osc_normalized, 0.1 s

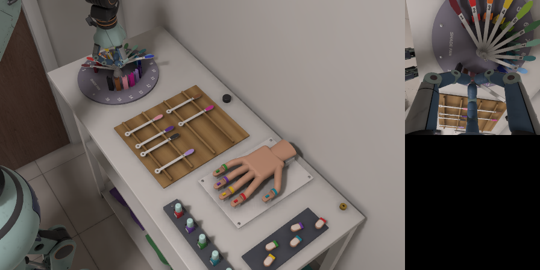R 463 265 893, 0 0 -100, 96 -29 0, 10, tips 0 -13 133, 11 6 133, -12 6 133. Base. Camera 78 -766 1829, 37 52 -77, 82 -57 0

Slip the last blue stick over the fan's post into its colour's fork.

[0.027, 0.062, -0.002, -0.002, -0.004, -0.009, 1.00, 0.000, 0.000, 0.000, 0.000, 0.000, 0.000, 0.000, 0.000, 0.000, 0.000, 0.000, 0.000]
